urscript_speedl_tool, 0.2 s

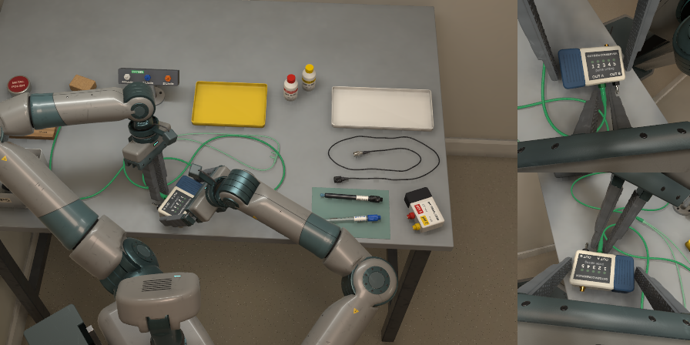R -204 1607 903, -56 76 34, 52 0 86, 128. L -260 1607 924, 9 93 -35, -50 -26 -82, 20. Camera 1634, -1 85 52, 100 1 0

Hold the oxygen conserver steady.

speedl(in_tool([0.000, 0.000, 0.000, 0.00, 0.00, 0.00]), a=5) # right
rq_move(1) # right
speedl(in_tool([0.001, 0.000, -0.010, 0.00, 0.00, 0.00]), a=5) # left
rq_move(215) # left
